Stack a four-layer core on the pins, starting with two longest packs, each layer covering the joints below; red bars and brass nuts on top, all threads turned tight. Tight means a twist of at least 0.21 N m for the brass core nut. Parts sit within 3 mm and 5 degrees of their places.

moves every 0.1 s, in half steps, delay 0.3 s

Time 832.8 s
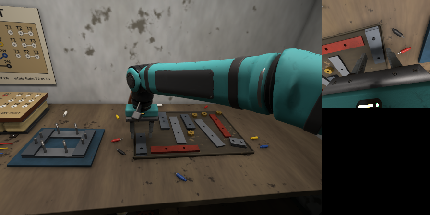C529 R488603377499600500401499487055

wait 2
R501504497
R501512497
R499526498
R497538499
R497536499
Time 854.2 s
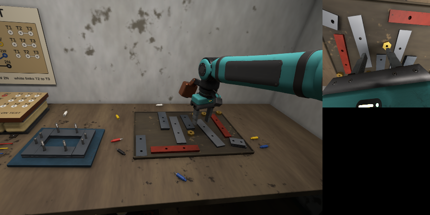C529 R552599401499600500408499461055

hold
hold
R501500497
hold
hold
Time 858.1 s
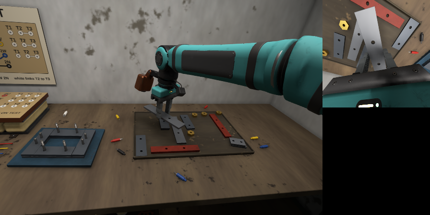C529 R505590396497600500432498427040

R349496476499462504500
R349496476499462503500
R349494478499462503500
R349494476499462503500
R349496476499462504500
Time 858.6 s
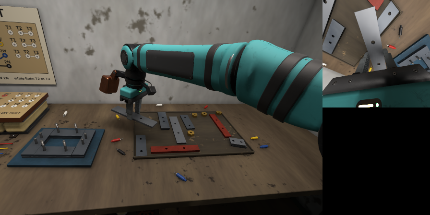C529 R476591392495600499453497412040

R351496476499462504500
R351496476499460504500
R351494478499460503500
R351496478499462503500
R365502479499466503500
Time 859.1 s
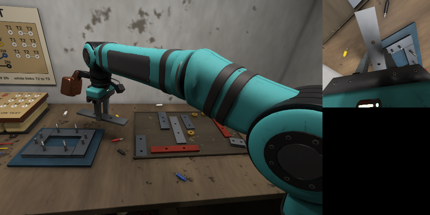C529 R446590388494600497478496403040

R384510480499470503500
R420514485499478503500
R452516490
R479510495
hold
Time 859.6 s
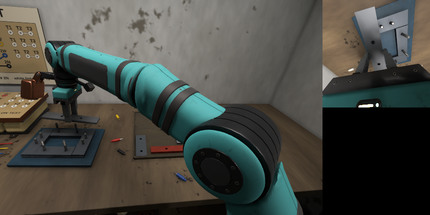C529 R419592384494600495502495400040

hold
hold
hold
hold
hold
R501496497
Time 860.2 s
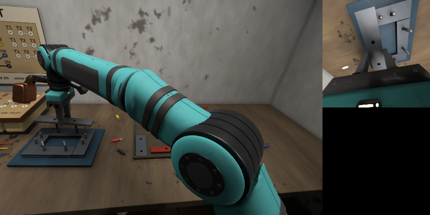C529 R415594383493600494506495400040

R501500497500498500500
R501508497
R503518497
R504522499
R504524501
R504524501
R504524501
R502528499504500494500
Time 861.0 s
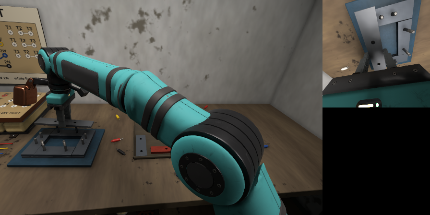C529 R415597383494600494506495400040

R499532498509500488500
R499530498510500488500
R499524498509500490500
hold
hold
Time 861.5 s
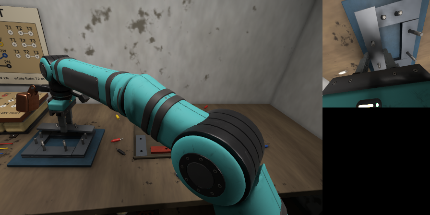C529 R415603383496600496506496400040

hold
hold
R501500497500500500516
hold
hold
hold
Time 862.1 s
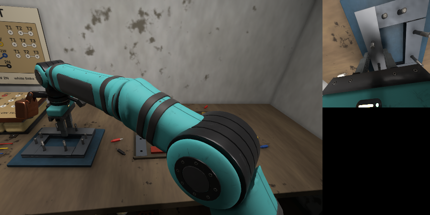C529 R415607383500600500506500400040

R503490497
R503480497
R506458498
R511430500500504500500
R534416505500514500500
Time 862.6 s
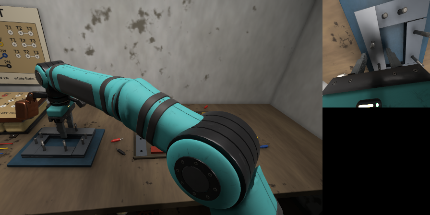C529 R415607383500600500506500400056

R569420513500528500500
R603442520500540500500
R623466523500546500500
R632486524502550499500
R632498524502550499500
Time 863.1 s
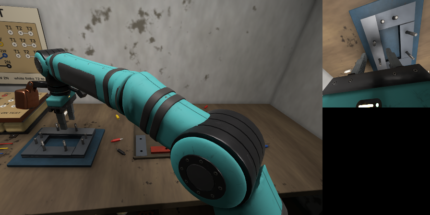C529 R419596384500600500501500400056

R632504524502552499500
R635504525500552500500
R635506525500552500500
R635504525500552500500
R635504525500552500489
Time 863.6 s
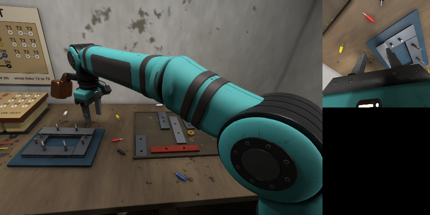C529 R443593389500600500468500405056

R634504523500552500500
R634504523502550499500
R632506524502550499500
R632506524501550497500
R633506526499552498500
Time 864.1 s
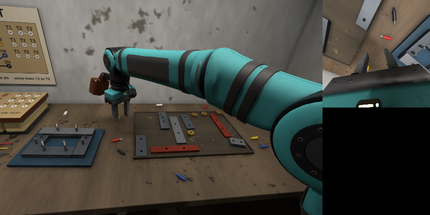C529 R469595395499600499437499422045

R635506525499552498500
R635504525500552500500
R634508523502552499500
R634512523502552499500
R623520523502548499500
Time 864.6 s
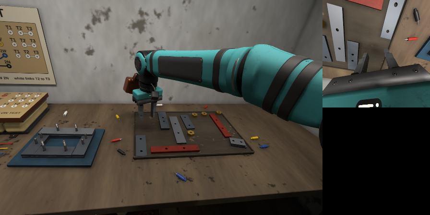C529 R494596400500600500414500448045

R609534520500542500500
R582540515500530500500
R552540509499518498500
R527530503
R511516500501504497500
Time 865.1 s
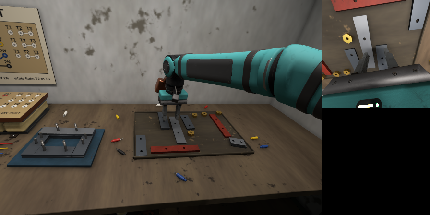C529 R519600405499600500402499480045

hold
hold
hold
hold
hold
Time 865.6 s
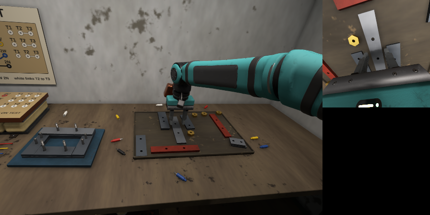C529 R525606407500600500401500488045

hold
R501496497501500502503
hold
R502500499
R504508499
R504520499
R504532499500498500500
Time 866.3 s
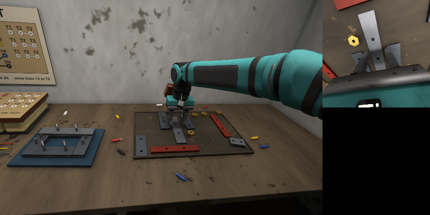C529 R525606407500600500401500488048

R504534499
R502530499
R501522497
hold
R501502497
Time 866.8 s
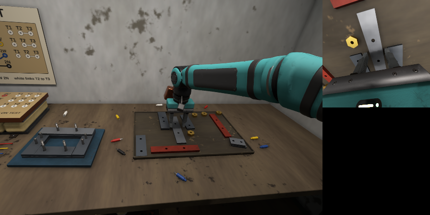C529 R526610407500600500401500488047

hold
R501498497500500500460
R501496497500500500460
R501496497500500500460
hold
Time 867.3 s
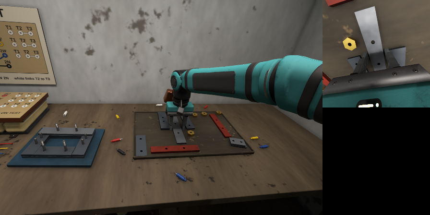C529 R526613407500600500401500487048

R501490497
R501480497
R499456498
R497422497
R481396490500492500500
R458380479502482499500
R428392465502470499500
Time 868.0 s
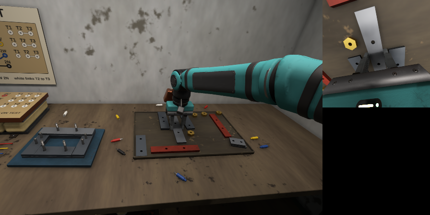C529 R526612407500600500401500487040

R400420453502460499500
R382452445502454499500
R372476440502450499500
R369488439503448501500
R367494438503446501500
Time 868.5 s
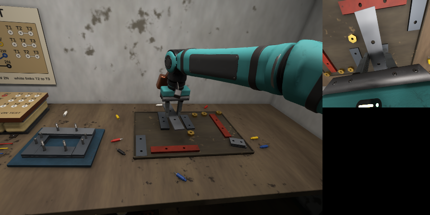C529 R517593403500600501403501475040

R367496440503446501500
R367494440503448501500
R367494440503448501500
R367494438503448501500
R367496438503448501500
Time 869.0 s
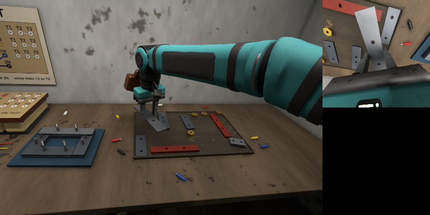C529 R491591391500600503418502443040

R367496438503448501500
R367496440503448501500
R367494440503448503500
R367496438503446503500
R367494438503446503500
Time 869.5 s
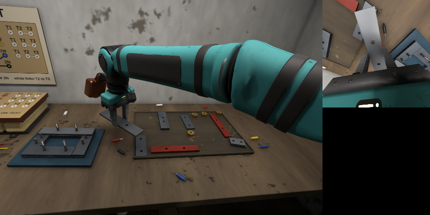C529 R465591380499600504443503418040

R367496438501446504500
R367496438501448502500
R372500442501452502500
R385504446501456502500
R410512458501464504500
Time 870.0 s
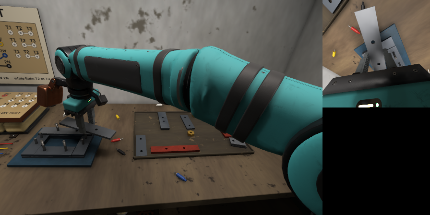C529 R439590368496600506475505403040

R443516472501476504500
R471514485
R489506493
hold
hold
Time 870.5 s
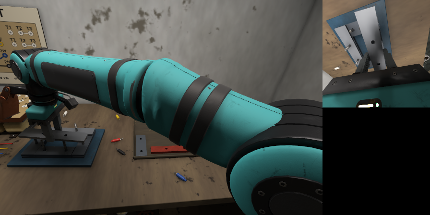C529 R418593359493600505504505400040

R501496497
hold
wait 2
R502496499
R502500499501500497500
R502508499
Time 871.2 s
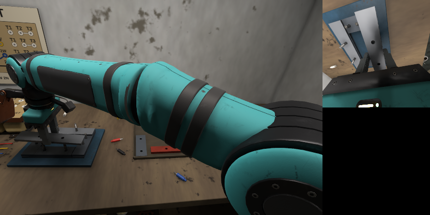C529 R416594358493600505505505400040

R501518497
R503522497
R504524494
R504524494
R502524495
R502530495493500494500
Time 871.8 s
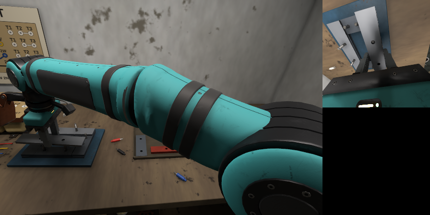C529 R416597358494600505505506400040

R501534496489500487500
R501534496488500485500
R501526496
R501512496
hold
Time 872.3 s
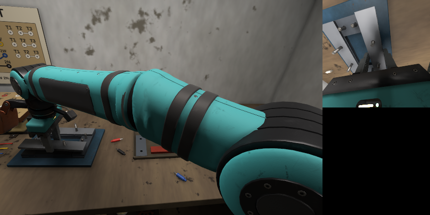C529 R416603358495600504506504400040

hold
R501500496499500498516
hold
hold
R502498499
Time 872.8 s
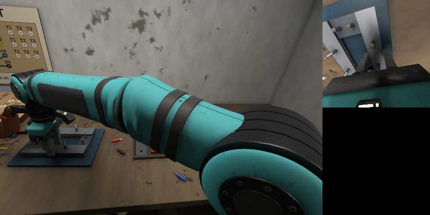C529 R416607358500600501506501400040

R502494499
R502484499
R504470499
R510444498
R523420500
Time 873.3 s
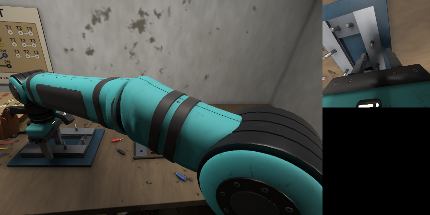C529 R416607358501600500506500400056

R558416507500502500500
R594426513
R626452520500504500500
R642472521500506500500
R649490522500506500500
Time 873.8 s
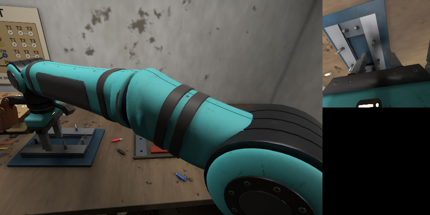C529 R419598358501600500506500400056

R651498522500506500500
R652500521500506500500
R652500521500506500500
R651502522500506500500
R651502522
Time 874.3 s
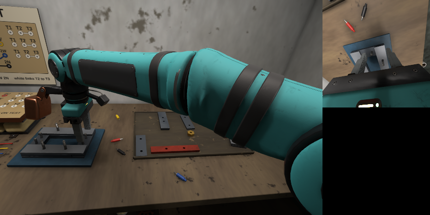C529 R445592363500600500502500400056

R651502522500506500500
R652500521
R652500521502506499500
R652502521502506499500
R651502522501506497500
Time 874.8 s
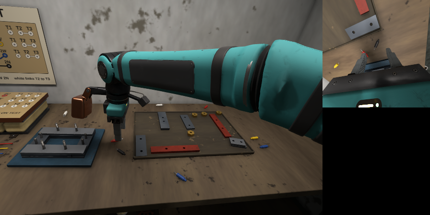C529 R474593367500600500499500400056

R651502522499506498500
R651502522499506498500
R651502522
R652500521500506500500
R652502521
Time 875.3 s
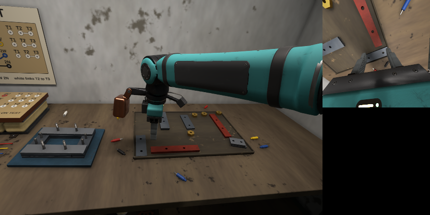C529 R503594372500600500495500400056

R651500524502506499500
R651502522501506497500
R651500524501506497500
R652502521499506498500
R653502523500506500500
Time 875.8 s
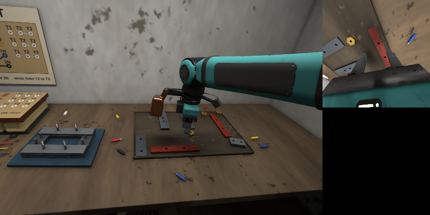C529 R532595377499600499491499400056

R651502522
R651506522502506499500
R649510522
R635524521501506497500
R613536518
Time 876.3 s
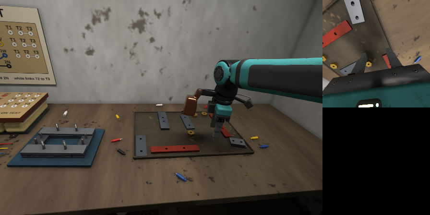C529 R561596382499600500487499401056

R576540511
R544536505
R518522502
R506510500
hold
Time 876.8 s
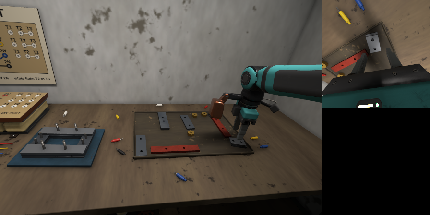C529 R586601386499600500484500401056

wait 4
R499498498
hold
hold
R499506498
R500514500
R500528500
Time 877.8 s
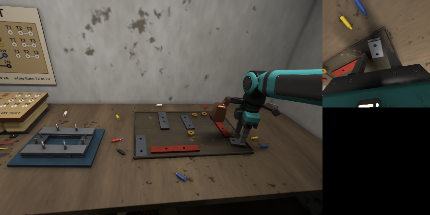C529 R588604386500600500484500401056

R498538501
R499536498
R499528498
R499516498500502500500
hold
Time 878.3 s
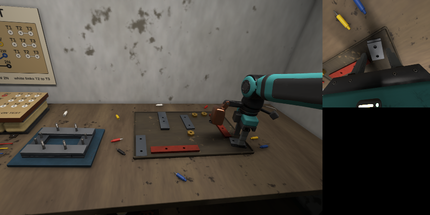C529 R588608387500600500484500401056

hold
R499498498500500500460
R501496497500500500460
R501496497500500500460
R502498499500500500490
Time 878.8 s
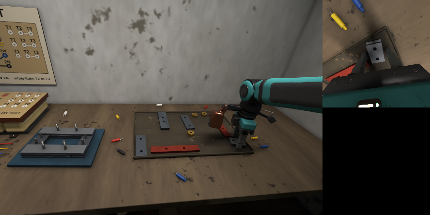C529 R587611387500600500483500401056

R502496499500500500490
R500486500500500500490
R499472498
R495442498
R488416496501502502500
R460398495501508502500
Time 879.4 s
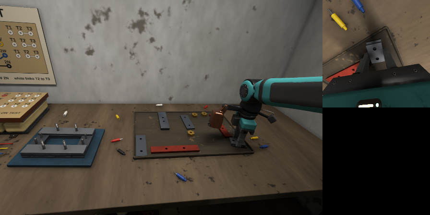C529 R588611387500600500483500401039

R429398492500514500500
R392420490500522500500
R369448486500526500500
R356474484500530500500
R350488487501530502500
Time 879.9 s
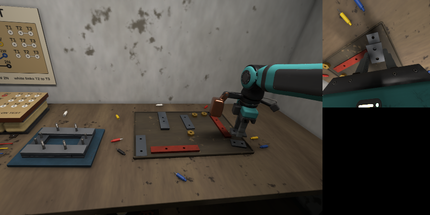C529 R583597386500600500480500402039

R350494485501530502500
R348496485501530502500
R348498485501530502500
R348498485501530502500
R350498485501530502500
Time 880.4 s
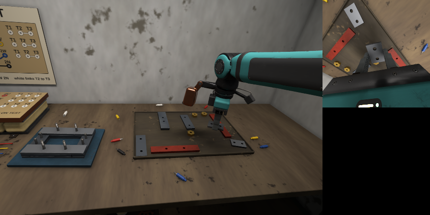C529 R556591384500600500462500407039

R350498485501532502500
R348498485501532502500
R348498485501532502500
R348500485501530502500
R348498485501530502500
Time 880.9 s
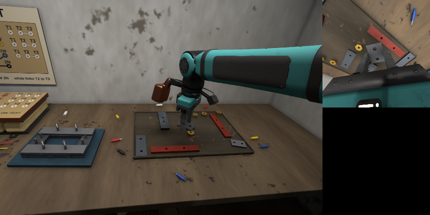C529 R527591381500600500444500417039

R348498485501530502500
R350498485501530502500
R350498485500530500500
R350498485498530501500
R350496485498530501500
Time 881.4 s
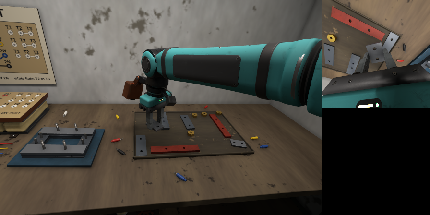C529 R497591379500600500428500430039

R350496485501530502500
R350496485501532502500
R350496485501532502500
R350496485501530502500
R350498485501530502500
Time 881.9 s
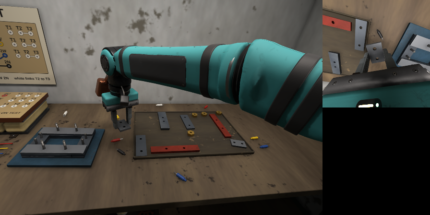C529 R468591376501600500416500446039

R350496485501530502500
R350496485501530502500
R350496485500530500500
R350498485500530500500
R350500485500530500500
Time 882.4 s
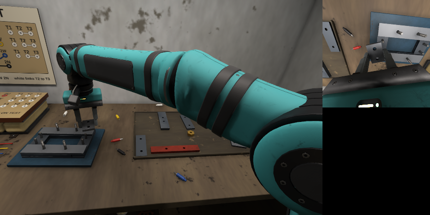C529 R438591373500600500406500465039

R354506485501530502500
R376522486501526502500
R402540489501520502500
R440546492498512501500
R471542496
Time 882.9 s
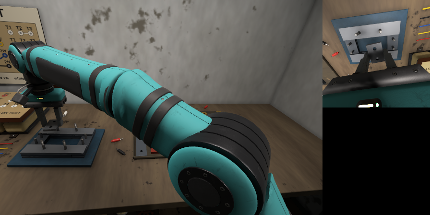C529 R408591371501600500401501485039

hold
hold
R501502497
hold
hold
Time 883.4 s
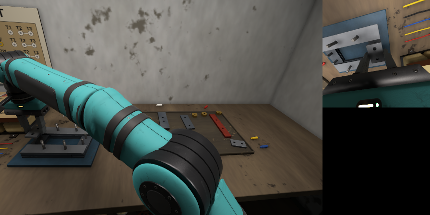C529 R396599370500600500400500494039

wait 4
R503494497
hold
hold
R504496499503502501500
R504500501
R504506501
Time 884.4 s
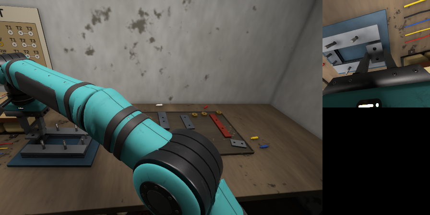C529 R395600369500600500400500494039

R503514501
R502524499
R501528497
R501528497
R501524497
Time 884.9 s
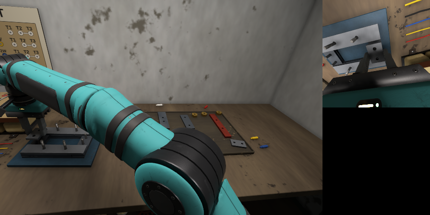C529 R396601370500600500400500495039

hold
hold
hold
hold
R501498497500500500516
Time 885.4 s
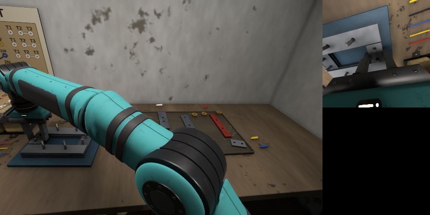C529 R396607370500600500400500495039

hold
hold
hold
R504490499
R504478499
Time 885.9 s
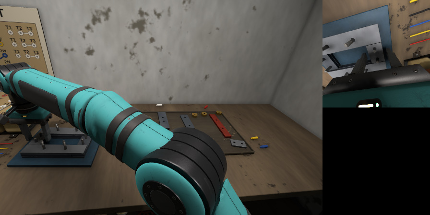C529 R396607370500600500400500495055

R508456499
R516426498500496500500
R543414501500492500500
R582418504500482500500
R620442507500476500500
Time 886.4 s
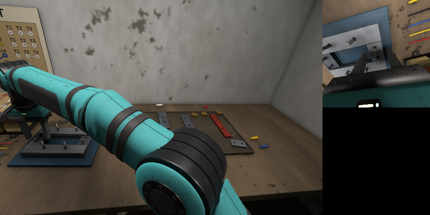C529 R396604370500600500400500495055

R645468511500472500500
R655486510500470500500
R657498511500470500500
R659502510500468500500
R659502510502468499500
